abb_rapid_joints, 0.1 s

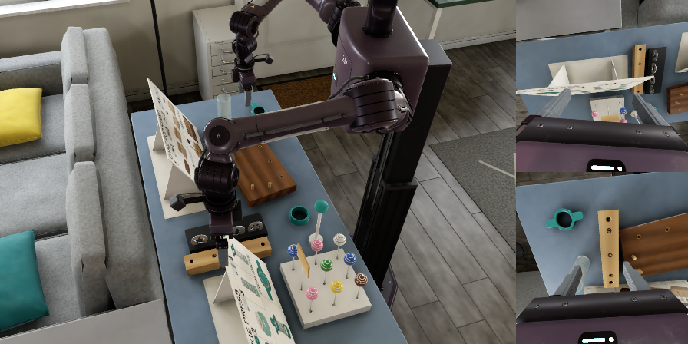R joints 102 68 -112 121 -78 -2 130, 388 -287 185, 0 0 -100, -20 98 0, 72. L joints -30 136 13 81 -70 42 107, 497 474 363, 0 0 -100, 0 -100 0, 110. Torso joints 867. Base. Camera 495 1140 1257, -8 -69 -71, -100 10 2
T_ROB_R: MoveAbsJ [102.0,68.3,-111.9,121.0,-78.2,-1.9,130.0], vmax, fine, tool0;
T_ROB_R: g_MoveTo 72.0;
T_ROB_L: MoveAbsJ [-30.4,136.4,13.2,81.0,-69.8,42.3,107.3], vmax, fine, tool0;
T_ROB_L: g_MoveTo 110.0;
Set_torso [866.9];
Set_base [0.0,0.0,0.0];

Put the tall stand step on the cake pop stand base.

T_ROB_R: MoveAbsJ [109.0,62.5,-114.0,118.3,-79.6,4.1,133.1], vmax, fine, tool0;
T_ROB_L: MoveAbsJ [-30.3,136.9,13.2,80.6,-70.1,42.8,106.9], vmax, fine, tool0;
Set_torso [862.5];
Set_base [-0.2,0.1,0.0];
